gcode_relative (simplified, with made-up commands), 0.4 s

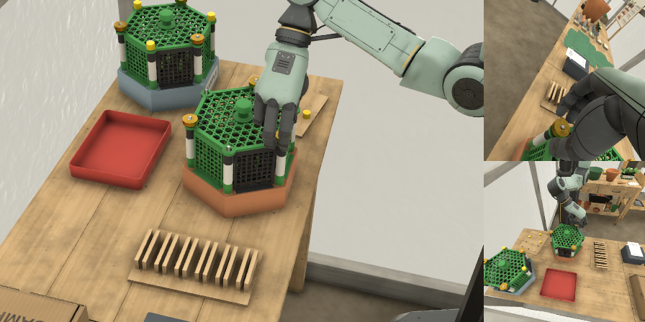R 341 -358 187, 3 0 -100, 83 56 2, 35, tips 19 29 149, 31 83 150, 8 83 150, -13 48 80. Camera 1018 432 1038, -44 -60 -67, -82 57 3

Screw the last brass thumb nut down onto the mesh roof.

G91 G1 X-0.4 Y0.0 Z-0.1 A0.0 B0.0 C2.5 S35.4
